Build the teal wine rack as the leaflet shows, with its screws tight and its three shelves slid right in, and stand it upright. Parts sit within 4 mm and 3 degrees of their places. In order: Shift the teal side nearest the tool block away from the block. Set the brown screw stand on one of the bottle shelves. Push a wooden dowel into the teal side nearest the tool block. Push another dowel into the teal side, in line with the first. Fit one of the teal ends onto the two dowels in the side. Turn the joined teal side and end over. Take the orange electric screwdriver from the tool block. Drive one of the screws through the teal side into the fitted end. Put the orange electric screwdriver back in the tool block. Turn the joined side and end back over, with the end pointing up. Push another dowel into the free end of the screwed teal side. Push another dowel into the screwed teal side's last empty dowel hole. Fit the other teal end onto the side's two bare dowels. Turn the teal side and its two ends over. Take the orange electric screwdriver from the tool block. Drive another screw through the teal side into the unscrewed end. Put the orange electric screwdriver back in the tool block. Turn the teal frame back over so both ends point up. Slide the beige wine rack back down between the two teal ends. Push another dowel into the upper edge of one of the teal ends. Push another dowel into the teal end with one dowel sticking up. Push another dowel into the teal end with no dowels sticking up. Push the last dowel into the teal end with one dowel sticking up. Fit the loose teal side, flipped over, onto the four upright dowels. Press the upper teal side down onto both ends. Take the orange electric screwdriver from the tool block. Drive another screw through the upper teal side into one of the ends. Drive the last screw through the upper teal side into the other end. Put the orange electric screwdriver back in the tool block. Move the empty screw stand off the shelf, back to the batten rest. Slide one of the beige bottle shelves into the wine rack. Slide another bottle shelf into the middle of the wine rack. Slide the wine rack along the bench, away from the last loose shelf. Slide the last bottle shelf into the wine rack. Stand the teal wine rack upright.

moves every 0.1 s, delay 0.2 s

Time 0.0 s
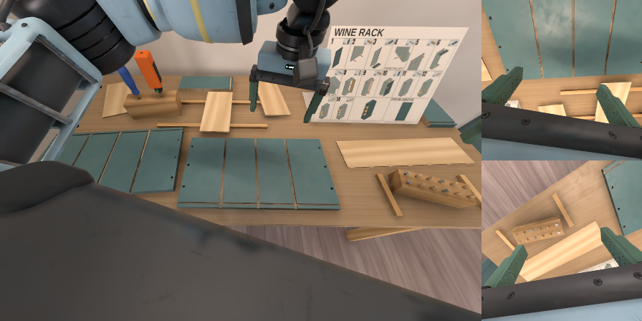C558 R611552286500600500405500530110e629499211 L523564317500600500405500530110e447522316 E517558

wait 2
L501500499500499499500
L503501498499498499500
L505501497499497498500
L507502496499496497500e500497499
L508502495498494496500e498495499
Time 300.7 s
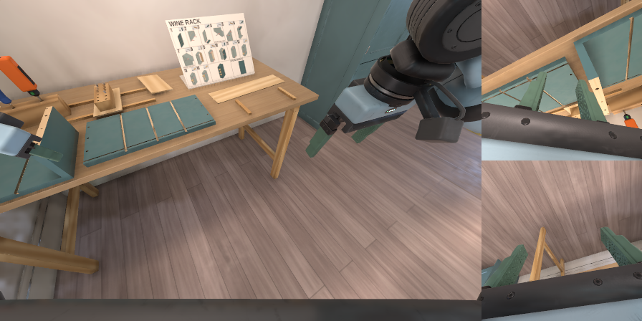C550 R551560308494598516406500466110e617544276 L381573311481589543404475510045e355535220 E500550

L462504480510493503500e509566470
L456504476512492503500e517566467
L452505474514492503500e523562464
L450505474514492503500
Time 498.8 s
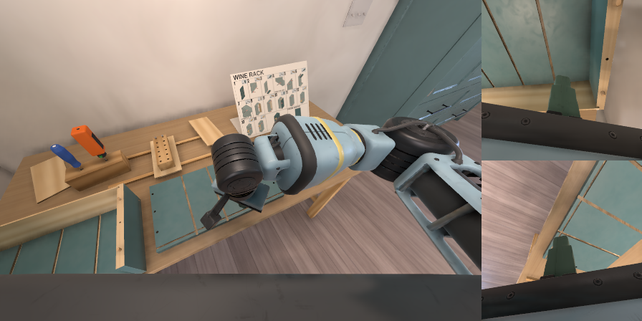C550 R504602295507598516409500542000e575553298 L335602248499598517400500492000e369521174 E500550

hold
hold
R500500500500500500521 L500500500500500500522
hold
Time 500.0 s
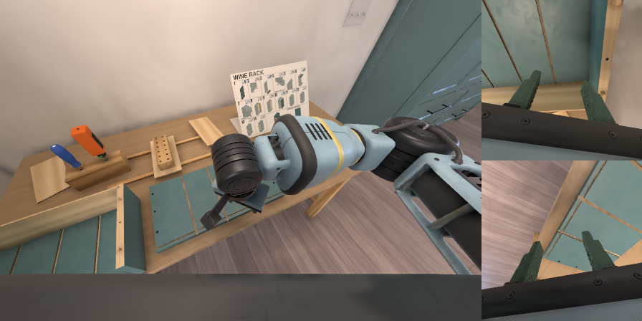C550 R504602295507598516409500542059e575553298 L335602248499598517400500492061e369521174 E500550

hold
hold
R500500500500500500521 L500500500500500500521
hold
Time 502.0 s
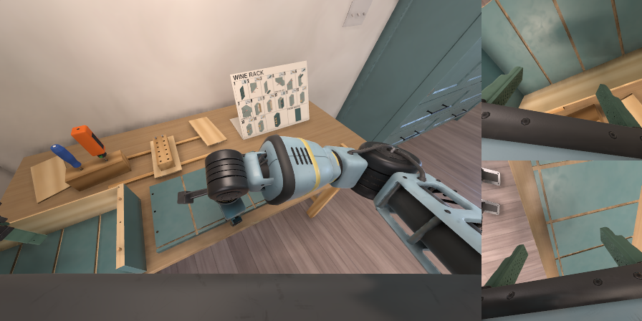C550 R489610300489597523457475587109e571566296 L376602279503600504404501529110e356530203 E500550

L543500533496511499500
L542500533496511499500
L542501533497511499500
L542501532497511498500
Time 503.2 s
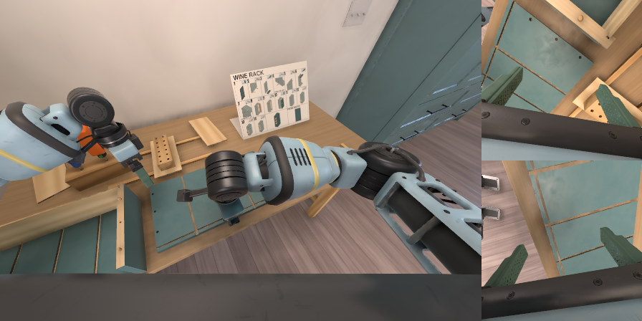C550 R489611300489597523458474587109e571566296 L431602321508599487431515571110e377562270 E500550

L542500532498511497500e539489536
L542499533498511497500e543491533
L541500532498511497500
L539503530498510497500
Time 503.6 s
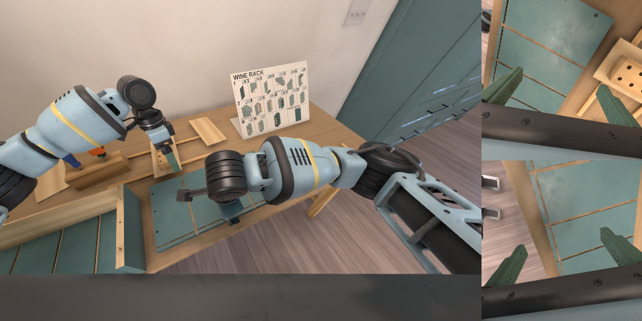C550 R489610300489597523458474587109e571566296 L449602335510598482444521580110e395559286 E500550

R500501500 L535508527498509497500
R499504501 L527519519499507498500
R498509504 L518530509500504499500
R495520509 L512538498500502499500
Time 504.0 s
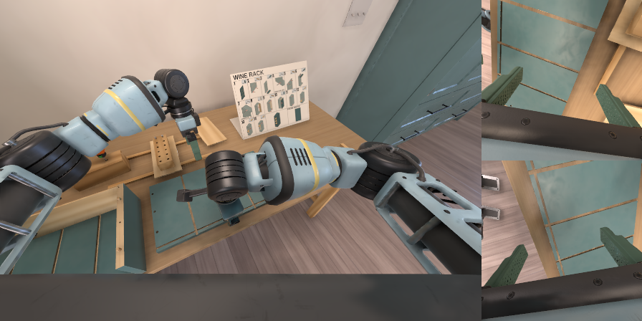C550 R489611300489597523458474587109e571567296 L464606346511597477457526586110e415559295 E500550

R493528512 L509540491
R494526511 L506531490
R496517508 L503519492501500500500
R499508504 L501508496
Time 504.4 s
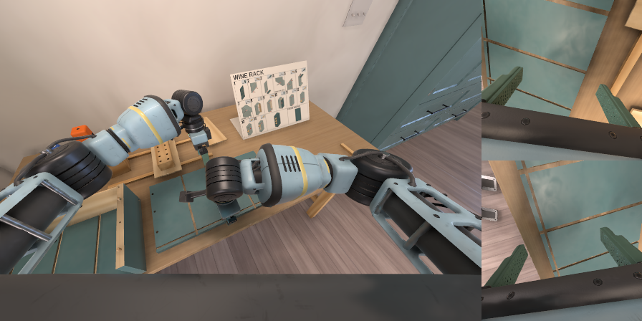C550 R487621304489597523458475587109e570571294 L468621343511596476459526587110e417567294 E500550

R500502501
R500500500 L500500500
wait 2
R500501500 L500501500
R500504501 L501504500
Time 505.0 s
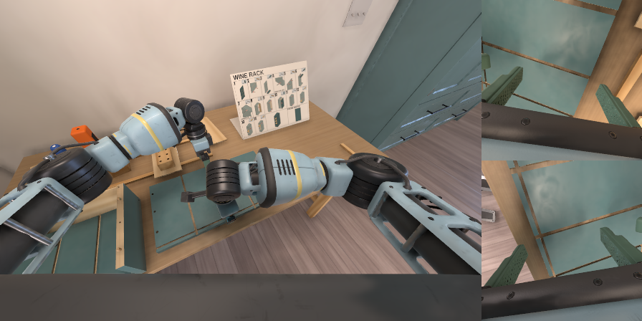C550 R486623305489597523458474587109e569572294 L469623342511597477459526587110e417568293 E500550

R501508502 L502508500e502500500
R502515504500501500500 L503515499e503503500
R502521505e501506497 L503521499500501500500
R502524504e501508497 L502524498
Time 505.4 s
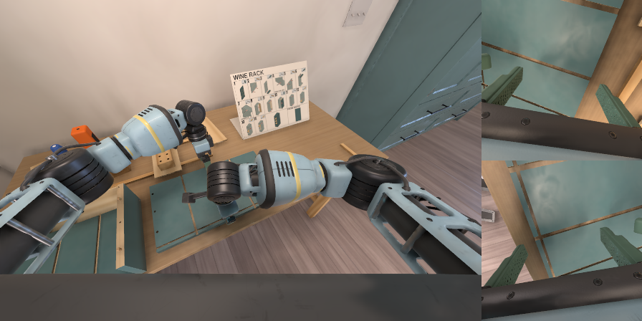C550 R486627306489597523459474587109e570574293 L469627342511597477459526587110e417569293 E500550

R501521503e501508497 L502521500
R501518500 L501519500
R500513500 L501513500
R500510500 L500510500
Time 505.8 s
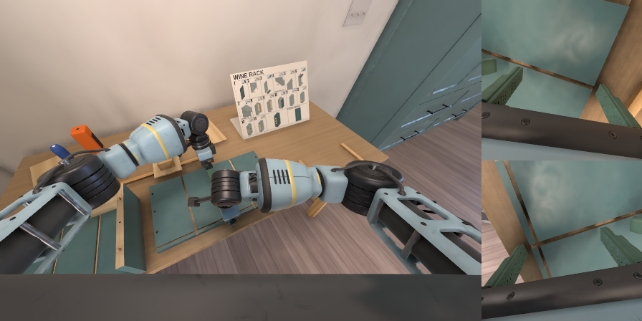C550 R487635307489597523459474588109e570577292 L470636342511597476459526588110e420572292 E500550

R500509500 L499508500
R500510500 L499508500
R500511500 L499509500
hold
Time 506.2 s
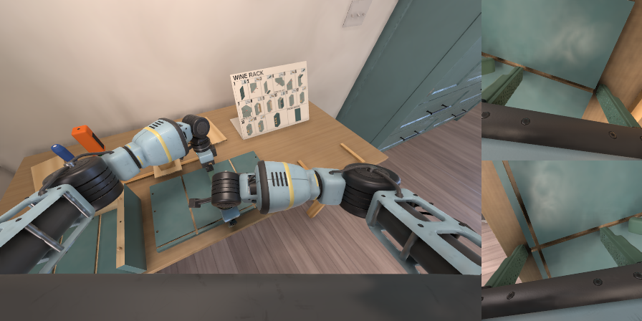C550 R487637308490597522459475588108e569578292 L470638343510597478459525588109e420573293 E500550

hold
R499504502 L500504498
R498499504 L501500496
R496498507 L502499493
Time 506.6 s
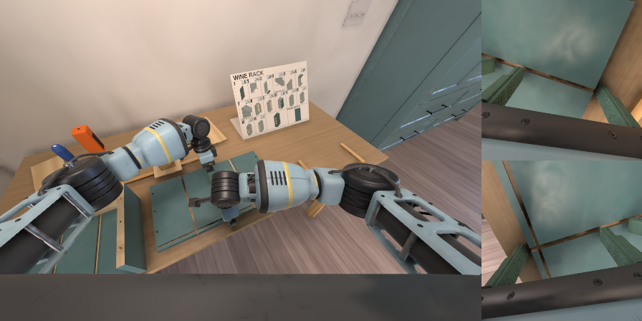C550 R487637308490597521459477588109e569578292 L470638342510597479459523588110e420574292 E500550

R495498511 L504499490
R495499509 L505500489
R495499512 L507500488
R494498515 L509499486
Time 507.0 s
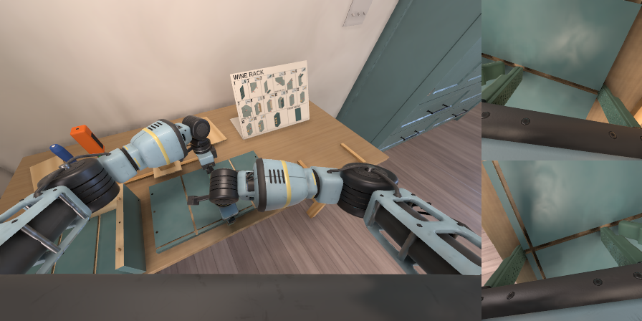C550 R486637309490597521459477588110e568578292 L471637340510597479459523588110e418574291 E500550

R493497517e496495502 L511499484
R493497518e497495502
L512501484
hold
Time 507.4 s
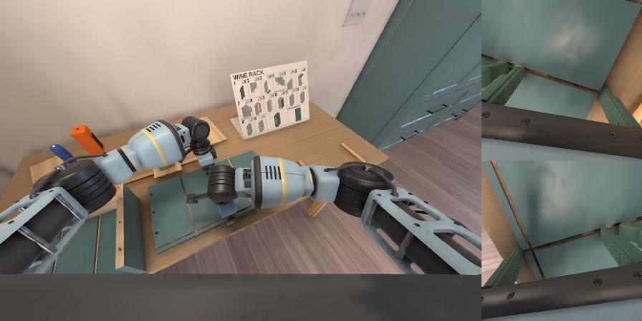C550 R485637309492598517458481589110e566577292 L470637340508598482458520588110e416574291 E500550

hold
R494494518 L513499484
R494489518 L513494484
R494481518 L513486484
R494466518 L513473484
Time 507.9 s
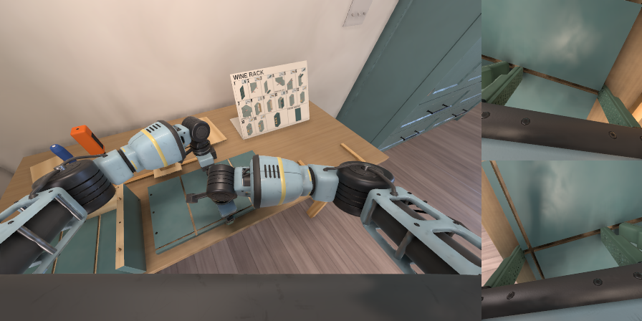C550 R485637309492598516458482589110e566577292 L470637339508598482457520588110e416574291 E500550

R494454518 L512463483
R494447518 L512456483
R494445517 L513455484
R494445517 L513454484
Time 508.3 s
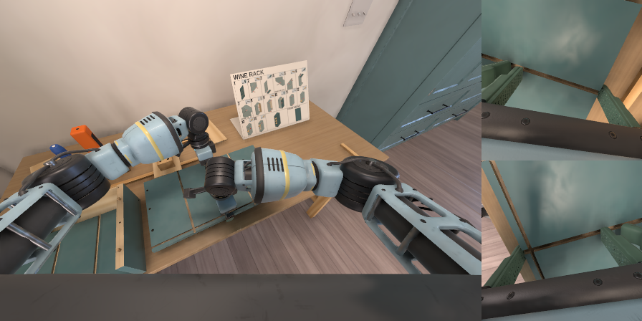C550 R485625309492598517458482589110e567571294 L470624340508598483457519588110e414568292 E500550

R494446517 L513454484
R494446517 L512453484
R495445516 L512453485
R495446516 L513453485
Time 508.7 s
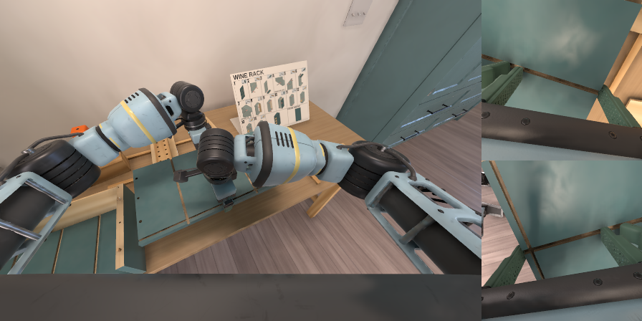C550 R485605309492598517457482589110e566563297 L470605340508598483457519588110e413560294 E500550

R495447515508502505500 L513453485
R495448515 L512453485
R495451515 L512456485
R495462514 L512467486
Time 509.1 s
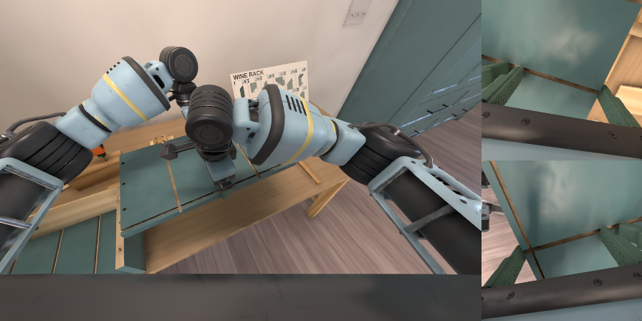C550 R486585309492598517457481588110e563553299 L470585340507598482457519588110e415551296 E500550

R495474514 L511479486
R495486514 L511489486
R495492514
hold
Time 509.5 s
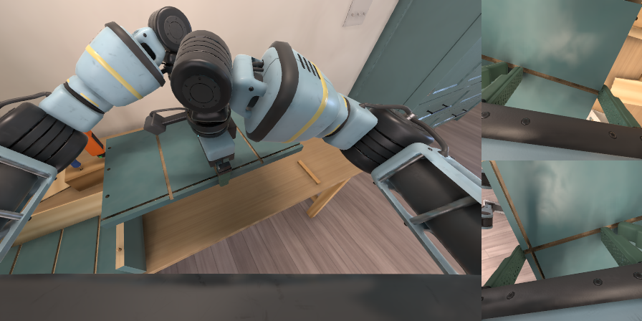C550 R486573309492598518457481588110e562548299 L470574340507598482457519588110e416546297 E500550

hold
B500501502
B500502509
B500505519
B501508530
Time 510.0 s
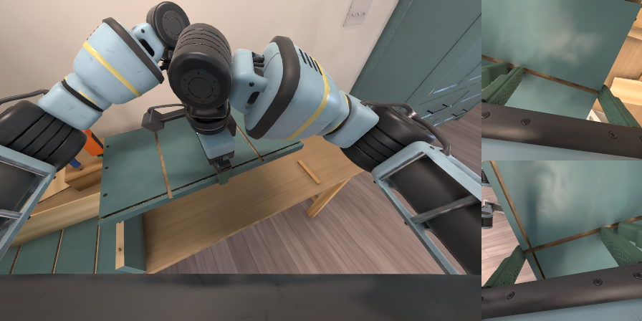C550 R486573309492598518457480588110e561548300 L470573340508598482457520588110e415546296 E500550

B501510539
B500512548
B499514556
B499516563
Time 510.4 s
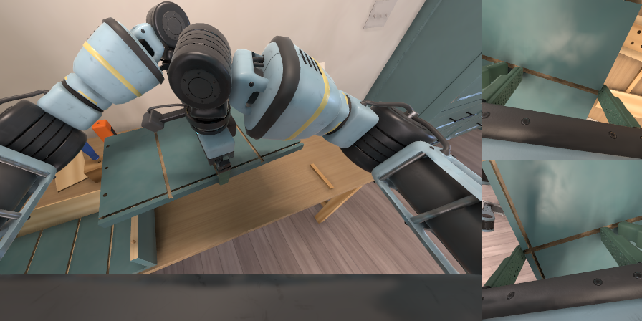C550 R486573309492598518457480588110e559548300 L470573340508598482457520588110e414546295 E500550

B500518569
B500519573
B500520577
B499520580
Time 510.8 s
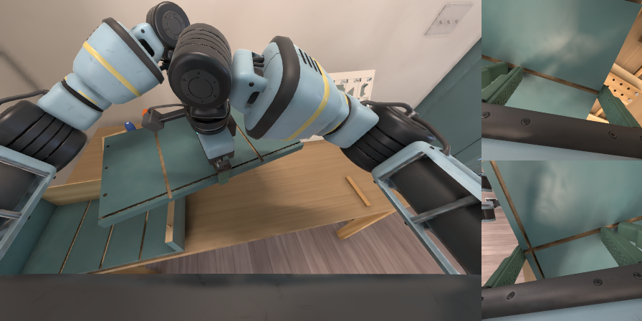C550 R486573309492598518457480588110e558548301 L470573340508598482457520588110e412546294 E500550

B499521582
B499521581
B499521580
B499520577
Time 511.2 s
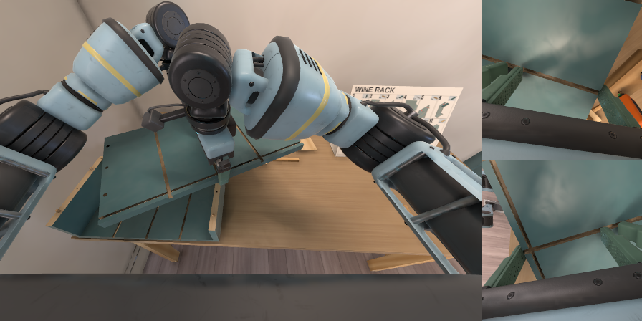C550 R486573309492598518457480588110e558548301 L470573340508598482457520588110e412546294 E500550

B500518573
B500517567
B500516561
B500514554
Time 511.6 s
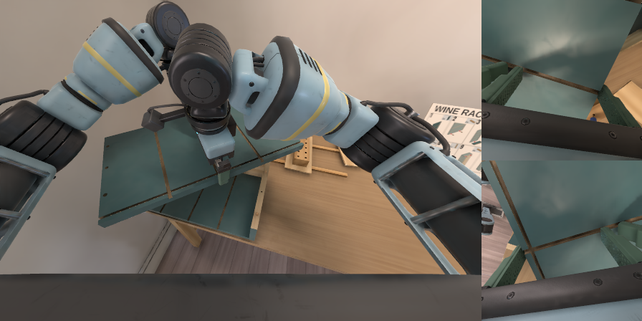C550 R486573309492598518457480588110e559548301 L470573340508598482457520588110e413546295 E500550

B500512547
B500509538
B500507528
B500504517
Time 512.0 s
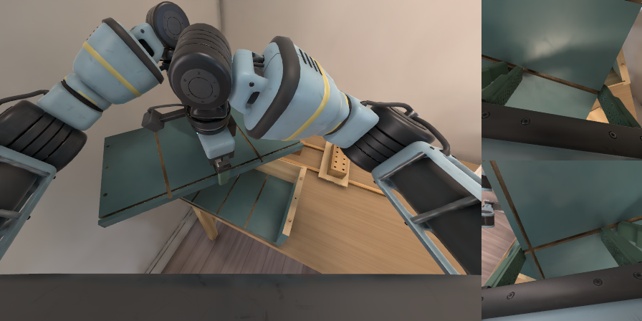C550 R486573309492598518457480588110e561548300 L470573340508598482457520588110e415546296 E500550

B500502507
hold
hold
hold
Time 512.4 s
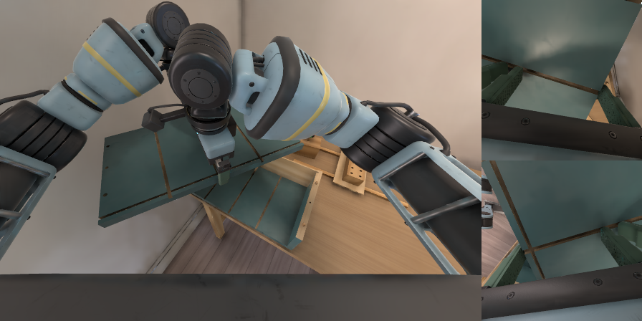C550 R486573309492598518457480588110e562548299 L470573340508598482457520588110e416546297 E500550

hold
hold
R497495514507500504500 L512497486494500497500
R500495514507497504500 L512498486494498496500
R503495515507493504500 L512498486494494496500
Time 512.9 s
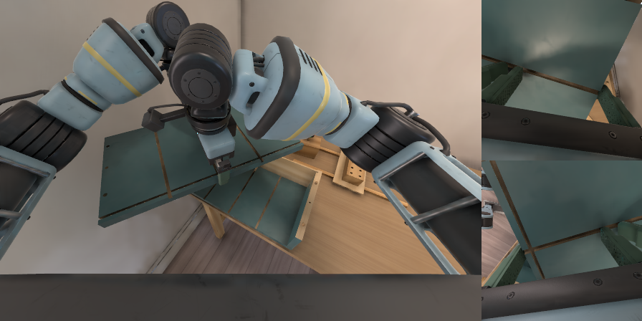C550 R486573309491598518457480588110e562548299 L470573340508598482456520588110e416546297 E500550

R505495516506489504500 L512498485494490496500
R506495517506487505500 L513497485495487496500
R505494517506486505500 L514497484495486496500
R505494516506485505500 L516497484495486496500
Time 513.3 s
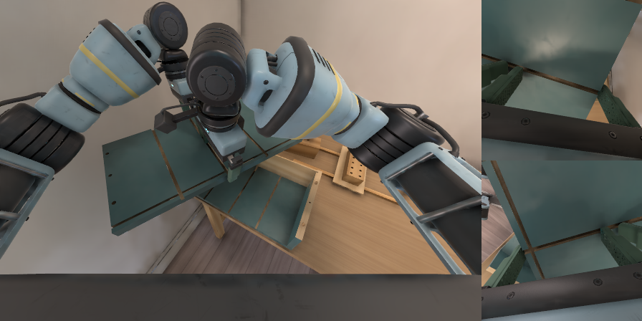C550 R490573311488598516443480580110e568549299 L470573339511598484442520579110e414547296 E500550

R503494516505485506500 L517497484495486495500
R502495515505484506500 L518497485495486494500
R501494515505484506500 L518497485496485494500
R500494514505484507500 L520498485496485494500
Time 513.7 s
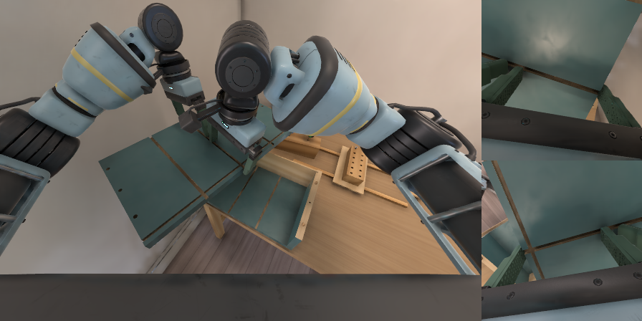C550 R496573314485598512426481565110e575550298 L470573337514598486426520564110e411549295 E500550

R498494513505484507500 L521497485497486494500
R497495512504484507500 L522496486497486494500
R496494511504483507500 L522496486497485493500
R495494511504483508500 L523497487498485493500
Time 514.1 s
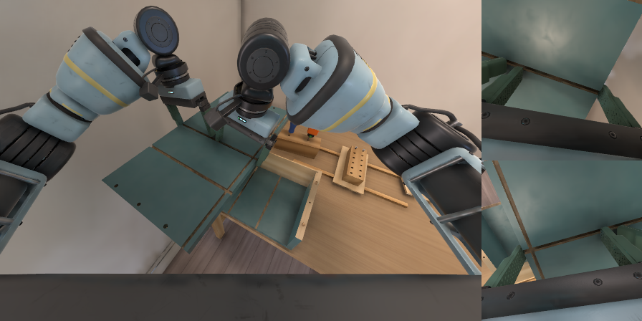C550 R501573318483598508414481547110e580550298 L471574335516598490413519545110e409550294 E500550

R494494511503482508500 L523496487498485493500
R493495509503482508500 L524496488499485492500
R492495508503482508500 L525496488499485492500
R491495507502482508500 L525496488499485492500
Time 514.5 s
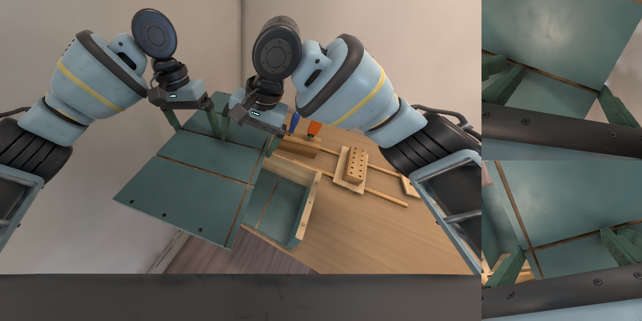C550 R506573322481598504406481527110e583551297 L473574333518598495405519523110e407552293 E500550

R491494506501481508500 L526495489499485492500
R490494505501481508500 L527496490500485492500
R489495505501481509500 L527496491501485492500
R488495504501481509500 L527495492501484492500
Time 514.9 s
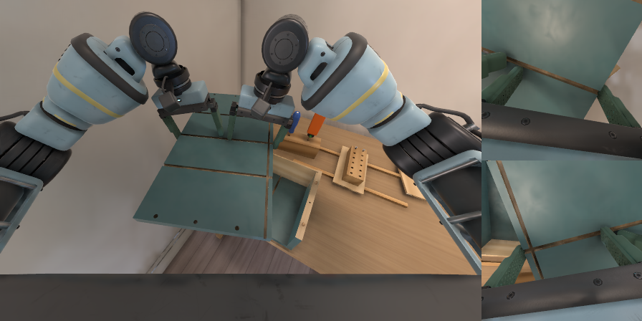C550 R510573326481598498402481505110e584551296 L475574329518598499402518501110e406553293 E500550

R487495503501480509500 L527495493501484492500
R486494501500480509500 L527495493502484492500
R486495500500480508500 L527495494502484491500
R485495500500480508500 L527495495503484491500
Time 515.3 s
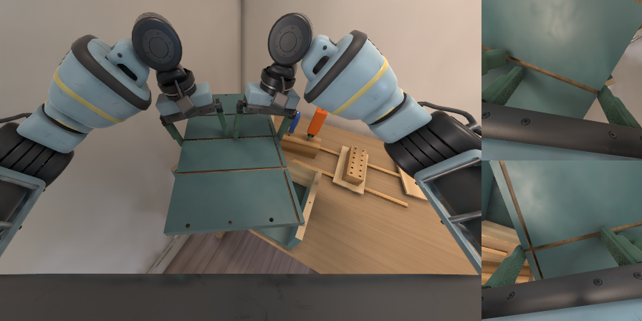C550 R514573330482598494404481482110e584550296 L478574327517598504404517478110e407553293 E500550

R484495499499480509500 L527495496503483492500
R484495498498479509500 L527495497503483492500
R484496497498479508500 L527494498504483492500
R483496496498479508500 L526494499504483492500
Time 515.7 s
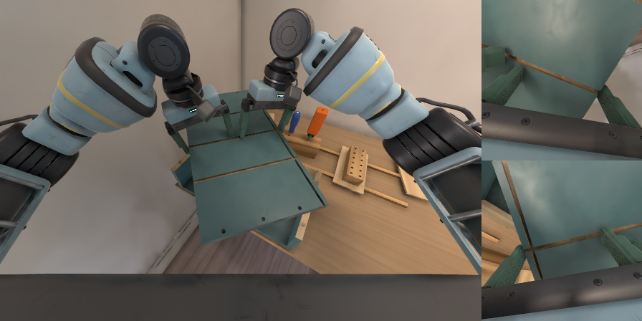C550 R517573334484598490410481460110e583549297 L482574324515599508411517457110e409554294 E500550

R483496495497479508500 L526494500505483492500
R483496494497479508500 L526495501505483492500
R483496494496479508500 L526494502505482492500
R483496493496478508500 L525494504506481492500
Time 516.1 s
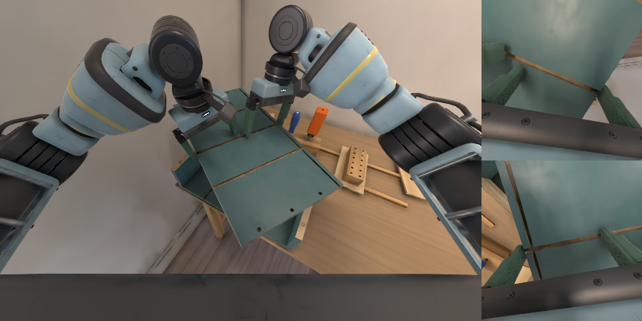C550 R518573338487598486422481441110e580547298 L486574320512599512423517438110e413554295 E500550

R483497492496478508500 L524494505507482492500
R483501490495480507500 L523498506506483492500
R483506489495481507500 L521503507506484493500
R483517488495485507500 L517515509507488493500
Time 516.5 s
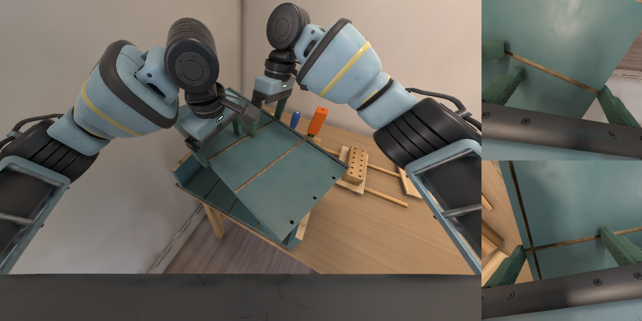C550 R520573341490598484437481425110e576546298 L491575318509598515438517423110e418554297 E500550

R483528487494489507500 L513526510507492493500
R484537485 L509534511
R484538485 L508534511507496494500
R485530484 L508525511
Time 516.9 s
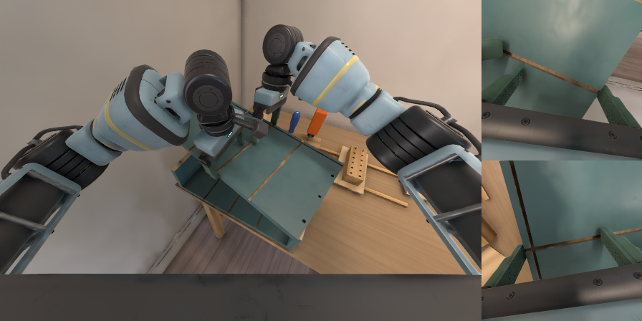C550 R520585343490598483445480419110e576552298 L493587317508598516446518418110e418562295 E500550

R486518484 L508513511
R485508485495495505500 L507503512
R485501485
hold
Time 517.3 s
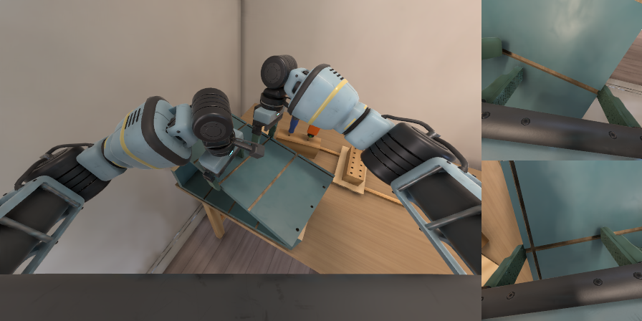C550 R520594342490598483445480419110e577557297 L493597316509598517446519418110e417567293 E500550

hold
hold
R485501486494494505500 L509494511506495494500
R483504486494491505500 L509497510506493494500
R481509487494487505500 L509501509506489495500
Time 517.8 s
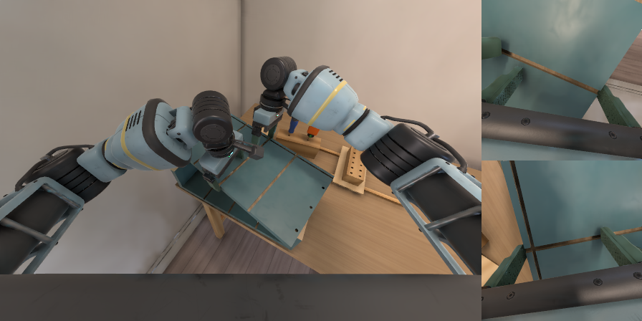C550 R520595343490598483446480418110e577557297 L493597316509598517447519417110e417568293 E500550

R479513488493484505500 L509504508506485496500
R478516488492482505500 L510507508505484496500
R479516487493482505500 L510508509505485496500
R481513486494486504500 L508506511507487496500
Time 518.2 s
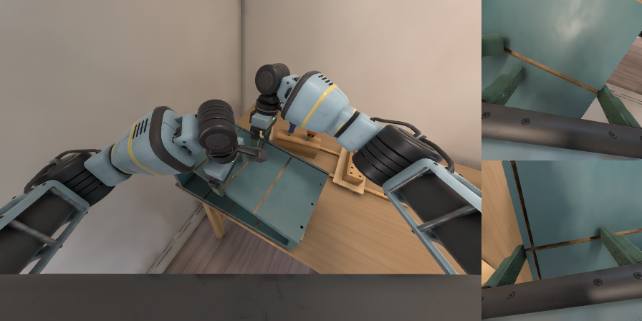C550 R517601344493598480459479411110e571558298 L495602314506598516460517410110e419571292 E500550

R483510484494490504500 L507503512508491495500
R486505484 L505499514508494495500
R487504484494495503500 L504497515508495495500
R487504484494495503500 L505497515508496496500
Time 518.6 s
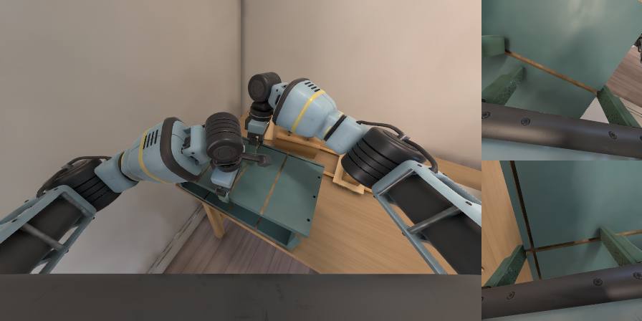C550 R516605345495598480467480408110e568559298 L496606313505598517468518407110e420574292 E500550

L505496515
hold
hold
hold
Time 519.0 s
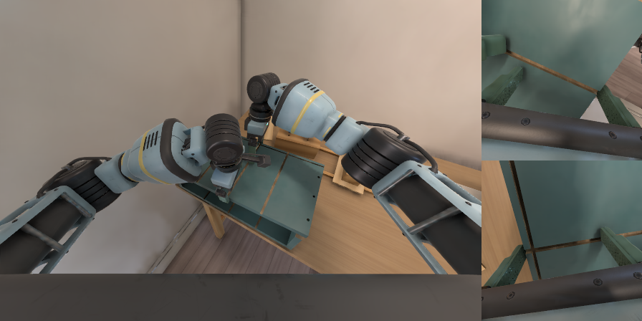C550 R515605345497598482467482408110e568560298 L496606313505598518468518407110e420574292 E500550

hold
R489503485 L504496514
R490503487 L502496511
R492502491 L500496507
R495502495 L498496503
R497501500 L496496499
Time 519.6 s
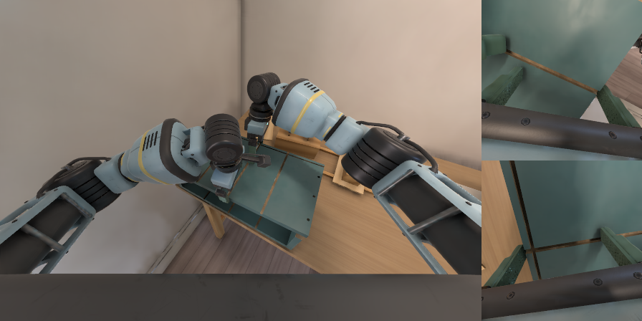C550 R515605345496598481468481407110e568559298 L495606313505598519469520407110e419575291 E500550

R500498504 L494494495
R503491506 L493490492
R504483506 L495484492
R503475505 L498476495e498484506
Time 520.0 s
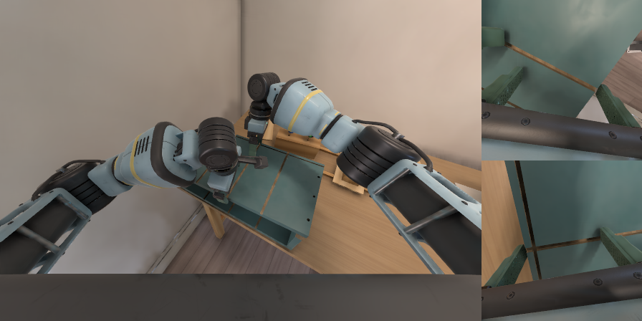C550 R516604346494597476471475408109e565557298 L494604312507597524472525407110e417575290 E500550

R502470503 L499471497e497471510
R501475501 L499474499e496467510
R500483500 L500482500e496473507
R500491500 L500491500e497485503
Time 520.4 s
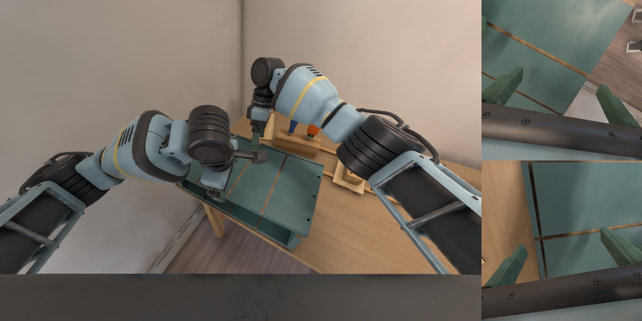C550 R517594348494597475472474408109e563551299 L493594310507597525472526408110e416565294 E500550

hold
L500500500
hold
hold
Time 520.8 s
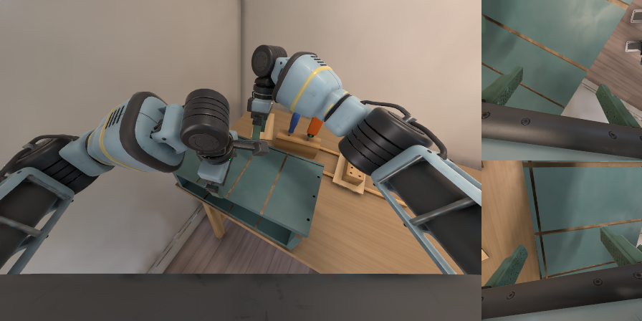C550 R517591348494597475472474408109e563550299 L492590310507597524472525407110e415561295 E500550

hold
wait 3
B497499500
B489498500
B478496500
